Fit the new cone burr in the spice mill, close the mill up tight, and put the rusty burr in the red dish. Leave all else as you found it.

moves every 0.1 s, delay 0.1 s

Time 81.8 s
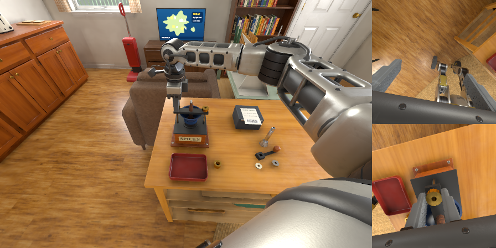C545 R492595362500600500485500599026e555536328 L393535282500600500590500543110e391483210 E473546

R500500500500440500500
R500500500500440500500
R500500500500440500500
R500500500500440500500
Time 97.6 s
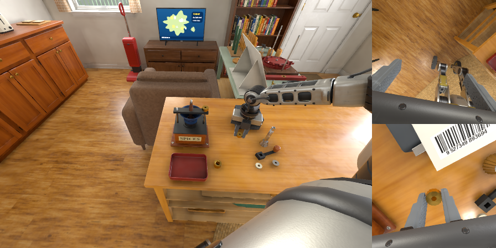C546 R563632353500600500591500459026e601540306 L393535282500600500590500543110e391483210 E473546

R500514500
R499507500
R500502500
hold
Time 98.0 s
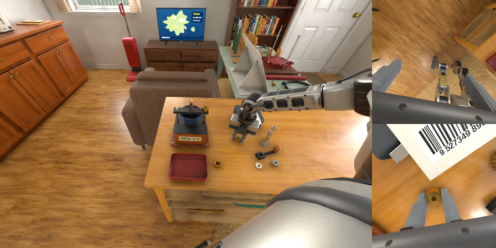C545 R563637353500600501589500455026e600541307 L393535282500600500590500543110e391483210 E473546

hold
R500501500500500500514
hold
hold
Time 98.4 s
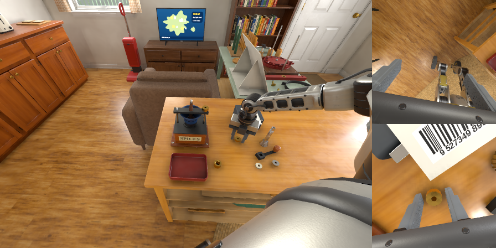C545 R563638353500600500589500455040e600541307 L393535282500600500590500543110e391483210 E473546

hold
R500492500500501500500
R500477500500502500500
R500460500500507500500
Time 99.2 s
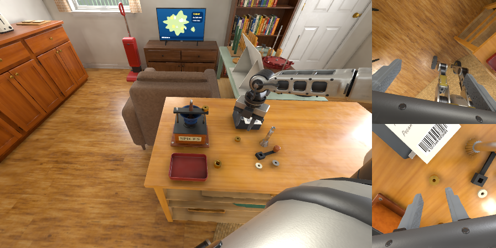C545 R563607353500600501574500433040e607534299 L393535282500600500590500543110e391483210 E473546

R493434501499523500500
R482439503500525500500
R466446505500527500500e482489521
R451460508499527500500e471488531
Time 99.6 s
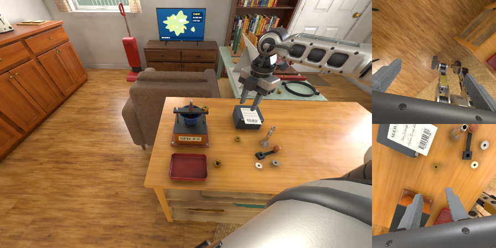C545 R555581354500600501544501410040e605531302 L393535282500600500590500543110e391483210 E473546

R441477510499526500500e463489535
R436491510500524500500
R434498511500523500500
R448514508500520500500
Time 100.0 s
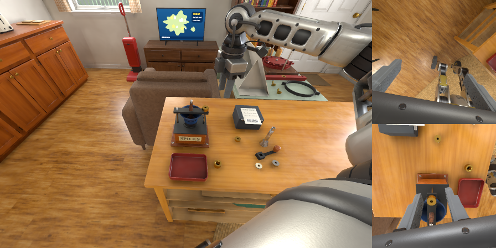C545 R528575359500600500509500400040e587527318 L393535282500600500590500543110e391483210 E473546

R472535504500515500500
R492543502500509501500
R500538501500504501500
R501528500
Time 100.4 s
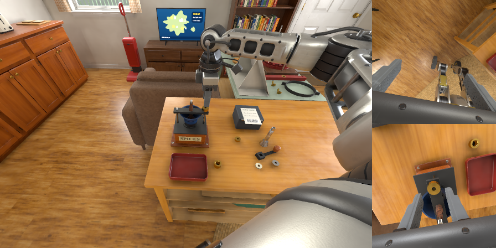C545 R521590361500600500494500400040e581532321 L393535282500600500590500543110e391483210 E473546

R500520499
R500511500
R500505500
R500501500501500500474
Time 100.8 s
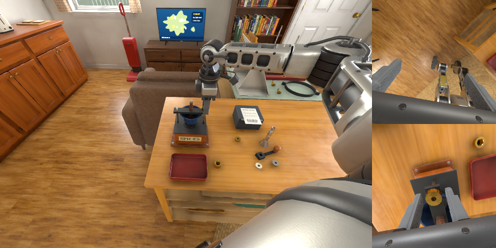C545 R521596360500600500494500400040e581534321 L393535282500600500590500543110e391483210 E473546

hold
hold
hold
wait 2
R500499500500475500500
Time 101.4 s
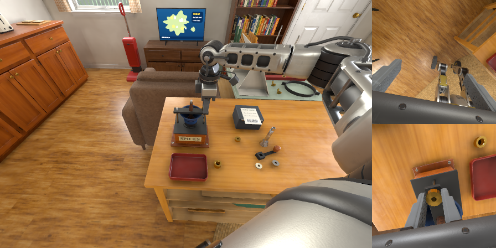C545 R521596360500600500493501400026e581534321 L393535282500600500590500543110e391483210 E473546

R500499500499450500500e500498500
R500499500499441500500
R500499500500441500500
R500499500500440500500
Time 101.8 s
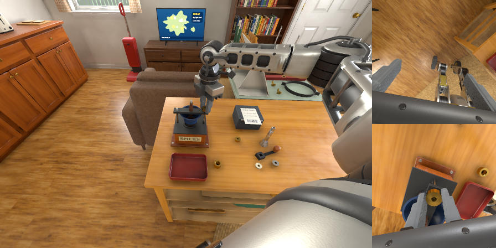C545 R521596360500600500567500426026e581534321 L393535282500600500590500543110e391483210 E473546

R500499500500440500500e499497501
R500499500500440500500
R500499500500440500500
R500499500500440500500
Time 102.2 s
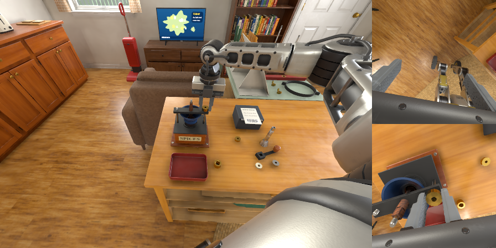C545 R521596360500600500600500506026e581533321 L393535282500600500590500543110e391483210 E473546

R500499500500440500500
R500499500500440500500
R500499500500440500500e499496501
R500499500500440500500
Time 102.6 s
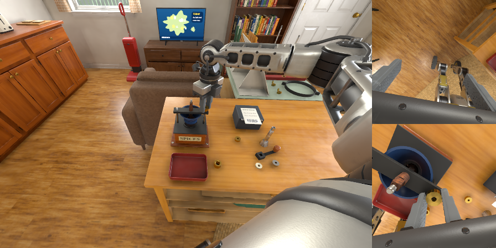C545 R521596360500600500557500582026e581533321 L393535282500600500590500543110e391483210 E473546

R500499500500440500500
R500499500500440500500
R500499500500440500500
R500499500500440500500
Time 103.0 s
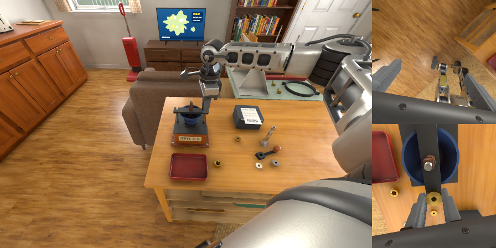C545 R521596360500600500472500596026e581533321 L393535282500600500590500543110e391483210 E473546

R500499500500440500500
R500499500500440500500e500498500
R500499500500439500500
R500499500500439500500
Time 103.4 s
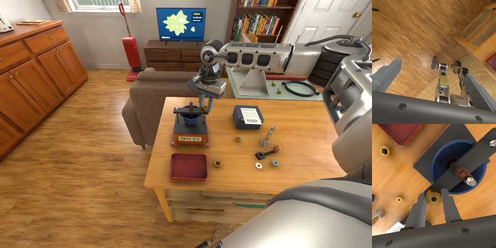C545 R521596360500600500407500538026e581534321 L393535282500600500590500543110e391483210 E473546

R500499500500440500500
R500499500500440500500
R500499500500444500510e501496500
R500499500500465500508
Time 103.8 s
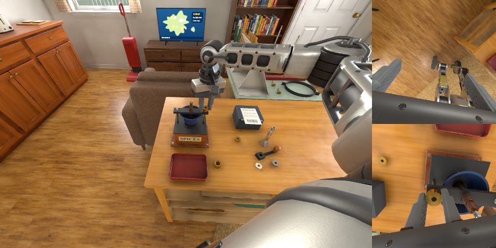C545 R521595361500600500412500453036e581533321 L393535282500600500590500543110e391483210 E473546

R500500500500487500500
hold
R500500500500505500500
R500500500500526500500
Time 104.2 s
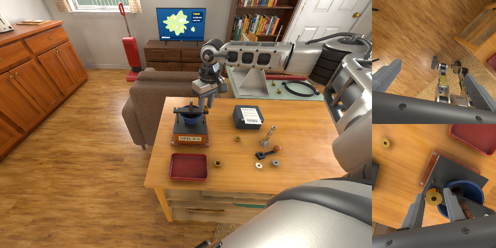C545 R521595361500600500416500445034e581533321 L393535282500600500590500543110e391483210 E473546

R500500499500547500500
R501500500500557500500
R501500500500560500500
R500500500500560500500
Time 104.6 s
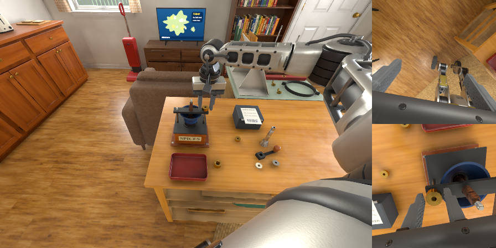C545 R521595360500600500402500521034e581533321 L393535282500600500590500543110e391483210 E473546

R500500500500560500500e499497501
R500500500500560500500
R500500500500560500500
R500500500500560500500
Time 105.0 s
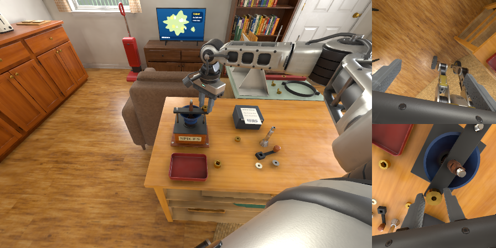C545 R521595360500600500455500589034e581533321 L393535282500600500590500543110e391483210 E473546

R500500500500560500500
R500500500500560500500
R500500500500560500500
R500500500500560500500e499497501
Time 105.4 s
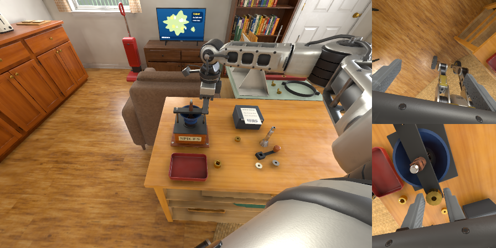C545 R521595360500600500542500591034e581534321 L393535282500600500590500543110e391483210 E473546

R500500500500560500500
R500500500501560500500
R500500500500560500500
R500500500500560500500
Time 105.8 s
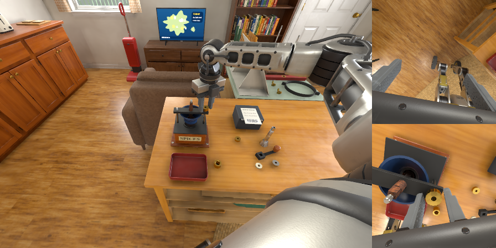C545 R521595361500600500597500524034e581533321 L393535282500600500590500543110e391483210 E473546

R500500500500560500500
R500500500500560500500e499497501
R500500500500560500500
R500500500500560500500
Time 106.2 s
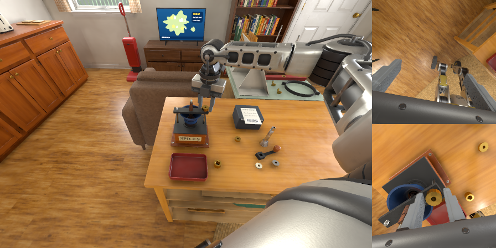C545 R521595361500600500579500439034e581533321 L393535282500600500590500543110e391483210 E473546

R500500500500560500500
R500500500500560500500
R500500500500556500487
R500500500500535500500
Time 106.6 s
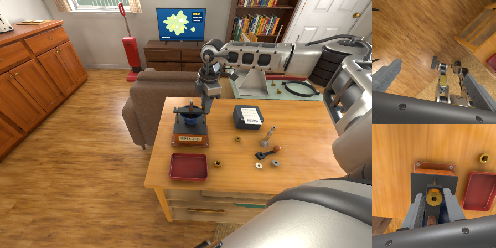C545 R521595361500600500504500400032e581534321 L393535282500600500590500543110e391483210 E473546

hold
R500500500500502500500
R500500500500496500500
R500500500500475500500
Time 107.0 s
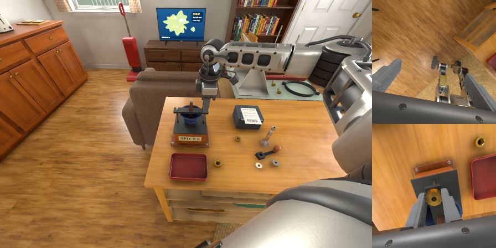C545 R521595361500600500496500400026e581534321 L393535282500600500590500543110e391483210 E473546

R500500500500453500500e499496501
R500500500500442500500
R500500500500440500500
R500500500500440500500
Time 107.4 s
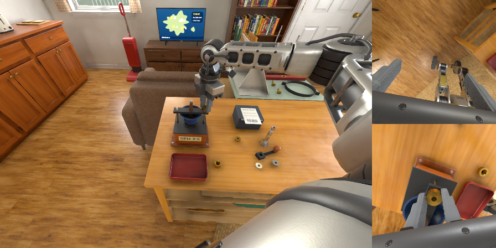C545 R521595361500600500567500426026e581533321 L393535282500600500590500543110e391483210 E473546

R500500500500440500500
R500500500500440500500
R500500500500440499500
R500500499500440499500e500498500
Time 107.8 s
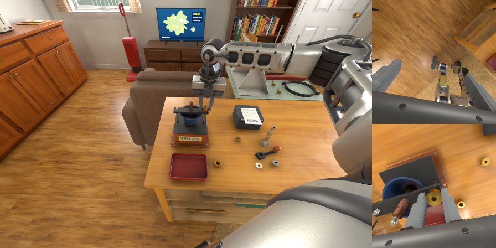C545 R521595361500600500600500506026e581534321 L393535282500600500590500543110e391483210 E473546

R500500499500440500500
R500500500500440500500
R500500500500440500500
R500500500500440500500
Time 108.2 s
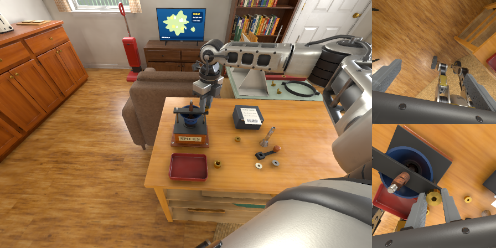C545 R521595361500600500557500582026e581534321 L393535282500600500590500543110e391483210 E473546

R500500500500440500500e499497501
R501500500500440500500
R501500500500440500500
R501500500500440499500
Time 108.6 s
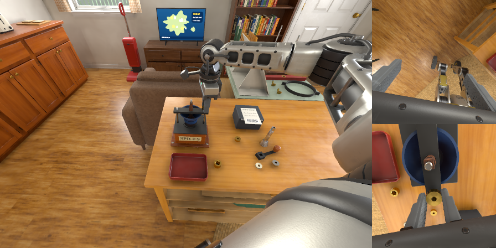C545 R521595360500600500472500596026e581533321 L393535282500600500590500543110e391483210 E473546

R500500500500440499500
R500500500500440500500
R500500500500440500500e499497501
R500500500500440500500
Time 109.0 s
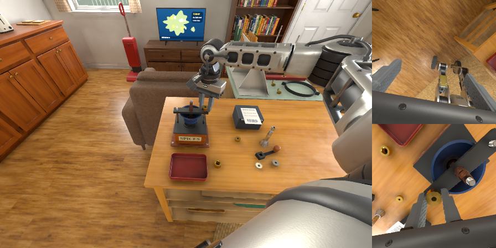C545 R521595360500600500408500538026e581533321 L393535282500600500590500543110e391483210 E473546

R500500500500440500500
R500500500500440500500
R500500500500444500500
R500500500500464500500
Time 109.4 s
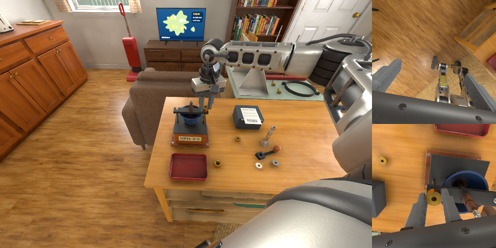C545 R521595360500600500411500454026e581533321 L393535282500600500590500543110e391483210 E473546

hold
hold
hold
R500500500500500500510
R500500500500500500508
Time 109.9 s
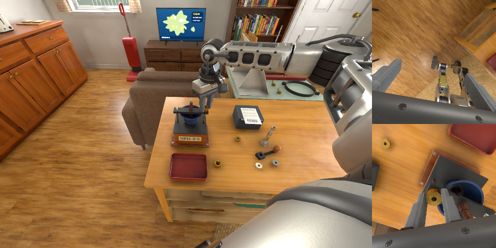C545 R521595360500600500417500444026e581533321 L393535282500600500590500543110e391483210 E473546

hold
hold
R500500500500513500500
R500500500500537500500
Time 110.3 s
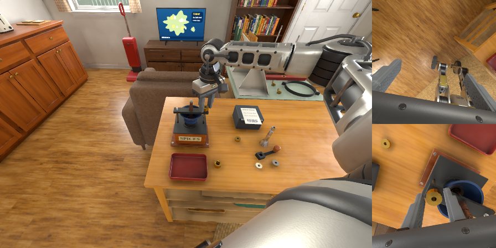C545 R521595360500600500416500446034e581533321 L393535282500600500590500543110e391483210 E473546

R500500500500554500500e499497501
R500500500500559500500
R500500500500560500500
R500500500500560500500
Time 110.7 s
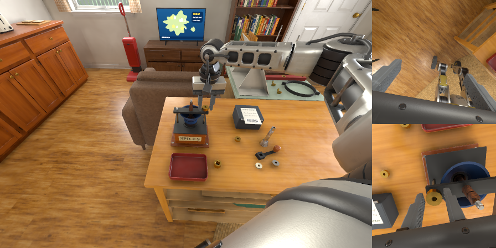C545 R521595360500600500402500520034e581533321 L393535282500600500590500543110e391483210 E473546

R500500500500560500500
R500500500500560500500
R500500500500560500500e500499500
R500500500500560500500
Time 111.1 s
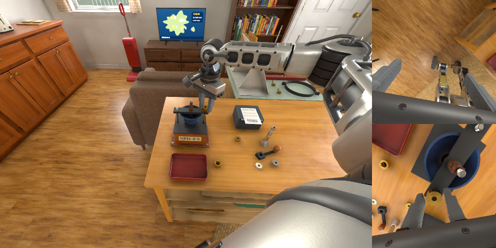C545 R521595360500600500455500589034e581533321 L393535282500600500590500543110e391483210 E473546

R500500500500560500500
R500500500500560500500e501498500
R500500500500560500500
R500500500500560500500
